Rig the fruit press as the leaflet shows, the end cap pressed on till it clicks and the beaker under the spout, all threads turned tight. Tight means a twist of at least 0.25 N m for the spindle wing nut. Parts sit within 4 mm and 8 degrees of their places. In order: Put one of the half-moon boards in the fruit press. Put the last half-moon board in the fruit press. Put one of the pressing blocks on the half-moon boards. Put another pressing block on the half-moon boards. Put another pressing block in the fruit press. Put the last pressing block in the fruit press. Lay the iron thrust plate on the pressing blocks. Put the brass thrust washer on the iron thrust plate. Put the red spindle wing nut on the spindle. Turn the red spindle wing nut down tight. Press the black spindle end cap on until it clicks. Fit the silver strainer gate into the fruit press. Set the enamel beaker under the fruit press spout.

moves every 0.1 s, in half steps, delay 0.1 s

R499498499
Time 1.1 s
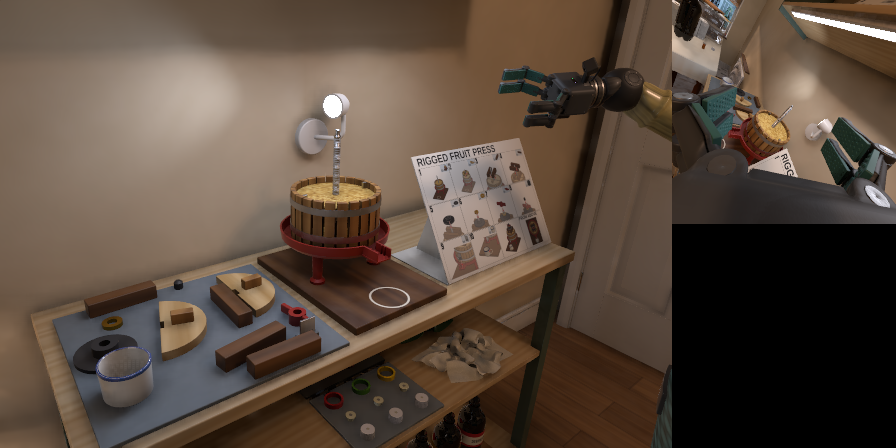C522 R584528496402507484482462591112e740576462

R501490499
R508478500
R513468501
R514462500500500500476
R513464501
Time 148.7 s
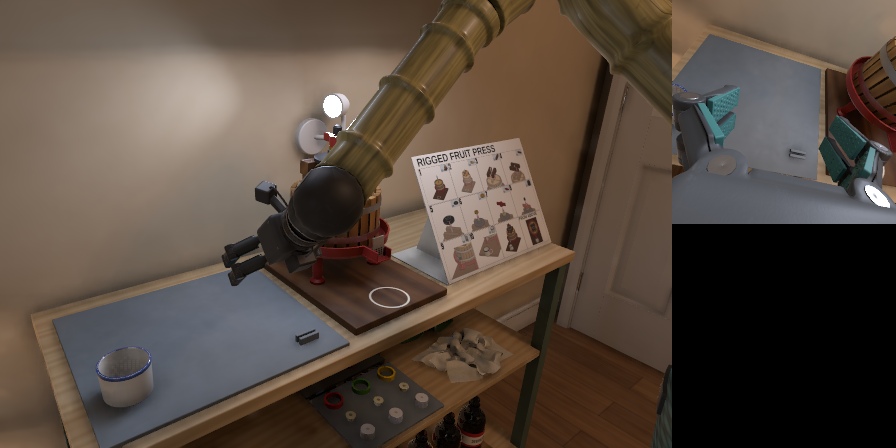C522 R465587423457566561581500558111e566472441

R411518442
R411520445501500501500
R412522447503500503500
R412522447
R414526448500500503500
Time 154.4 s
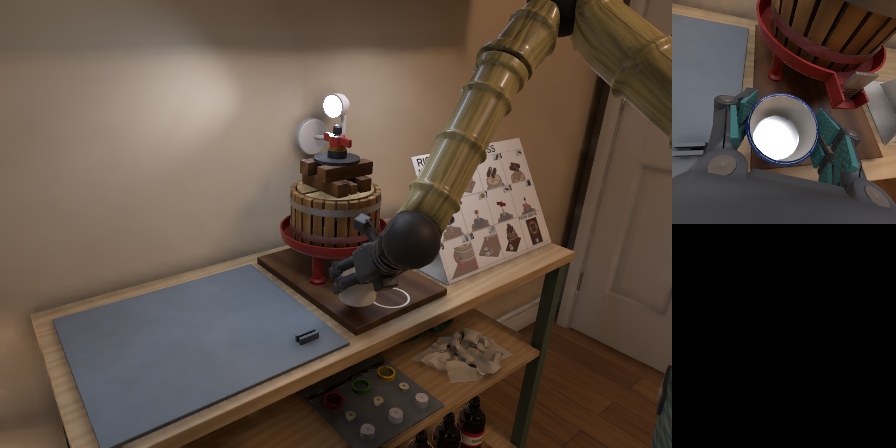C522 R513610460472565570593501537074e592485474

R533526521e513510513
R514514508
hold
R501498499
hold
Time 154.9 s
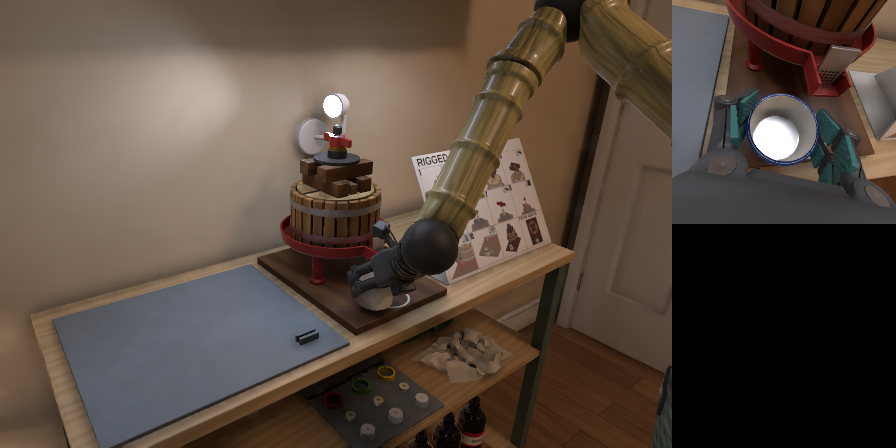C522 R518613463472565571593500536074e594487476

hold
hold
hold
R507500510
R518502521
R527502530
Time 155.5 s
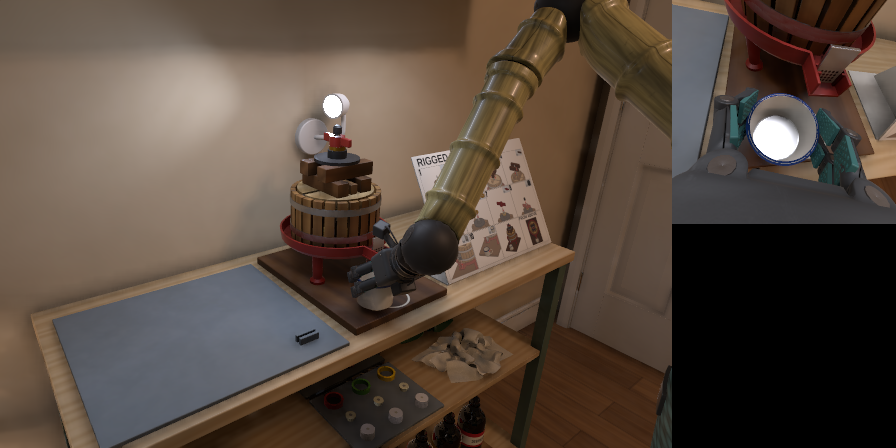C522 R519613464472565571593500536074e597487477

R530502532
R527504530
R523506523
R514510514501502499500
R506510506
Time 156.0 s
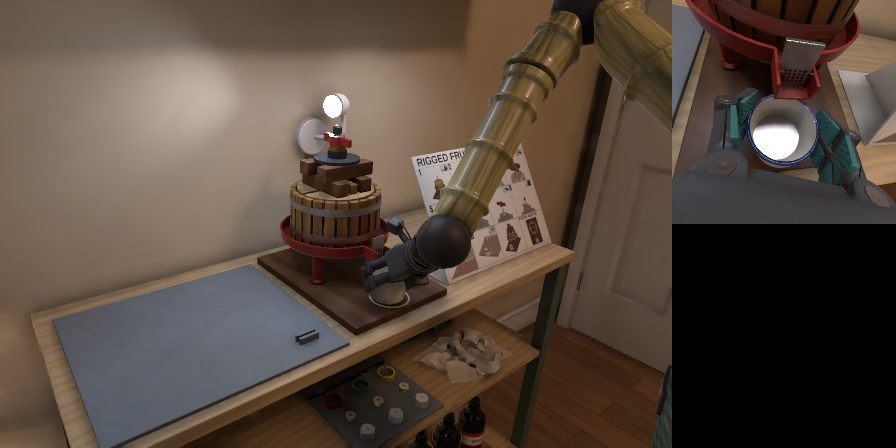C522 R526615472472565571593500536074e605488481

R500506500
R500502500
hold
hold
R500502500500498500531
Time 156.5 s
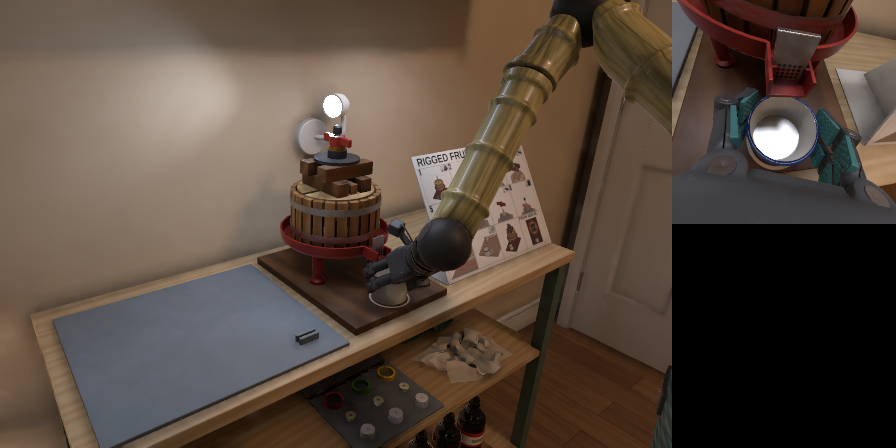C522 R526616472473565571593500536074e604489482

hold
hold
hold
hold
hold
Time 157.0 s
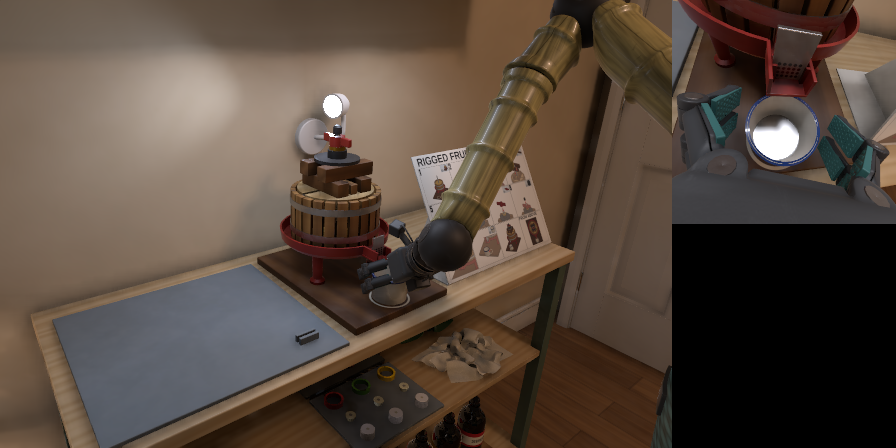C522 R526616472472565571593500537105e604489482

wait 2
R503480492
R507458482
R513436465
R518422450500500500504
R522416441e528434460
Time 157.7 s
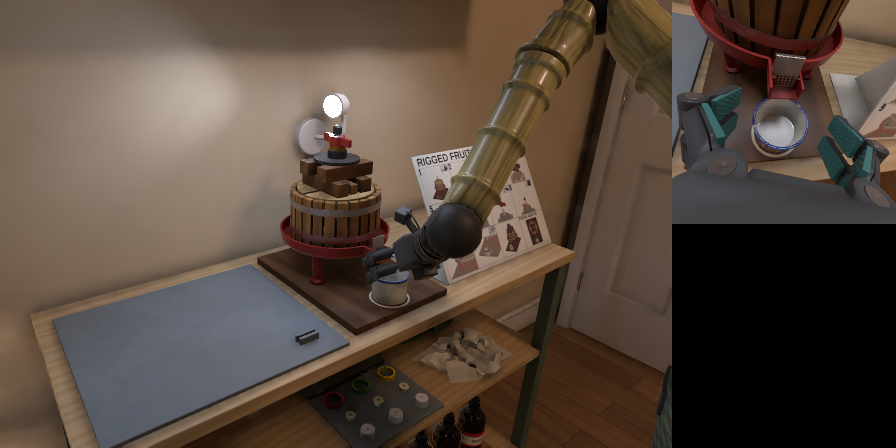C522 R529604466472565571593500537107e610480478

R524418433499502499504
R525422432
R524428436
R520442452
R513462467
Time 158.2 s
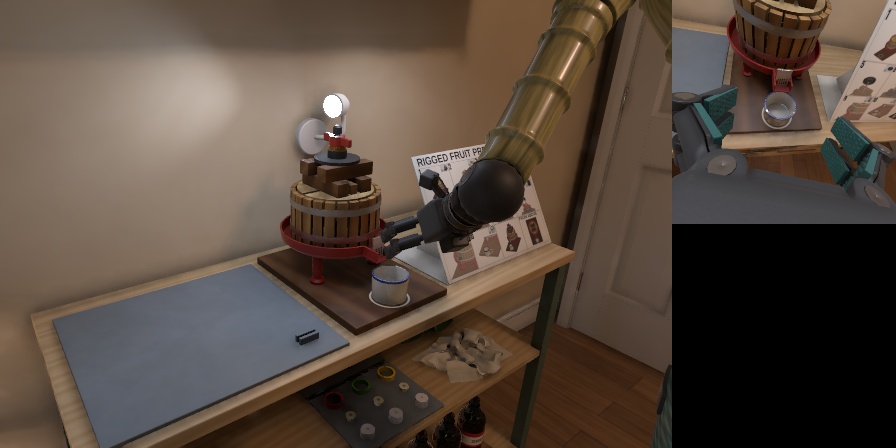C522 R536584449472565571593500536111e618465467

R506484483
R500496494
hold
R500500500
hold
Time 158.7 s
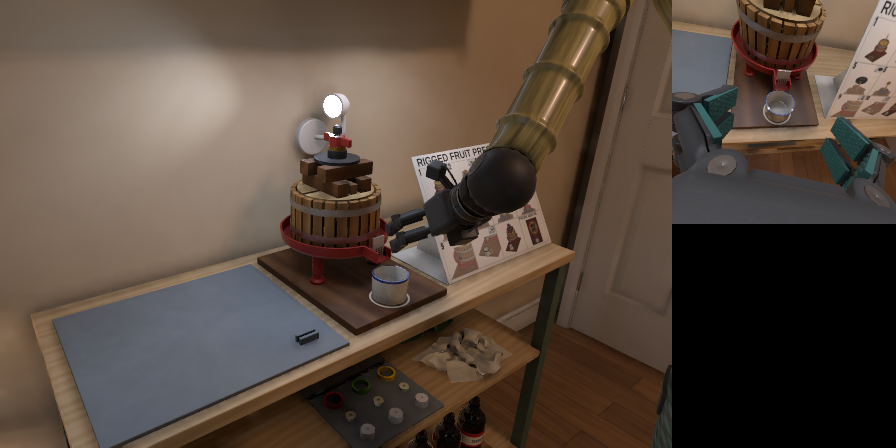C522 R536581447473565571593500536111e618463465

hold
hold
hold
hold
hold
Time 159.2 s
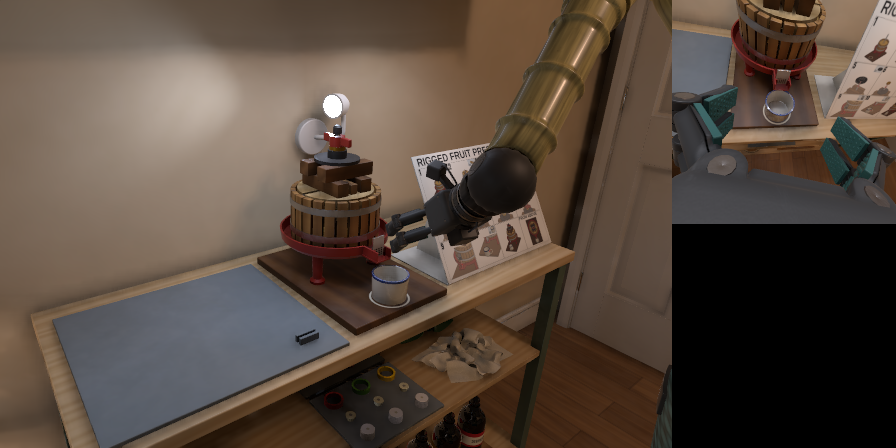C522 R536581447473565571593500536111e618463465

done
